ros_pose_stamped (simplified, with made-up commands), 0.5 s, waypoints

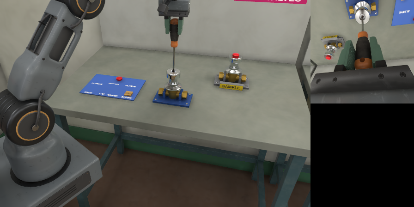R 601 -21 1110, 0 0 -100, -50 87 0, 30. Base. Camera -95 -588 1430, 59 57 -57, 68 -73 -2
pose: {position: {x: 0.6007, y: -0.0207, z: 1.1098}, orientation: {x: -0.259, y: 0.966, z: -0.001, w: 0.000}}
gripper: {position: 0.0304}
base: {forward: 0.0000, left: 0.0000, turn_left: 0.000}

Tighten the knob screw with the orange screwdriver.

pose: {position: {x: 0.6012, y: -0.0193, z: 1.1066}, orientation: {x: 0.151, y: 0.989, z: 0.002, w: 0.001}}
gripper: {position: 0.0208}
base: {forward: 0.0001, left: 0.0000, turn_left: 0.000}
